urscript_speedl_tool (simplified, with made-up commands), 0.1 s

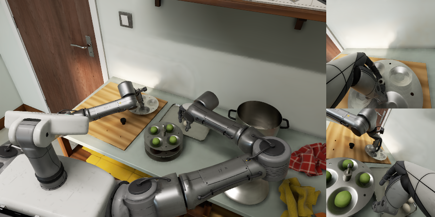R 92 824 865, -11 99 -4, -37 0 93, 30, tips 13 19 134, 17 83 136, 6 47 80, -11 43 71. L -127 923 1149, 33 94 6, 18 0 -98, 5, tips 17 -35 122, 18 -66 123, 7 -47 69, -11 -45 62. Base. Camera 1768, 0 64 77, 100 1 0

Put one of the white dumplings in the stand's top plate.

right: speedl(in_tool([-0.204, 0.114, 0.008, 0.01, -0.12, 0.02]), a=5)
right: rq_move(182)
right: set_thumb([0.000, 0.000, 0.000])
right: set_index([0.000, 0.000, 0.000])
right: set_middle([0.000, 0.000, 0.000])
right: set_ring([0.000, 0.000, 0.000])
left: speedl(in_tool([0.004, 0.000, -0.029, 0.00, 0.00, 0.00]), a=5)
left: rq_move(255)
left: set_thumb([0.000, 0.000, 0.000])
left: set_index([0.000, 0.000, 0.000])
left: set_middle([0.000, -0.010, -0.005])
left: set_ring([0.000, -0.013, -0.012])
set_base([0.000, 0.000, 0.00])
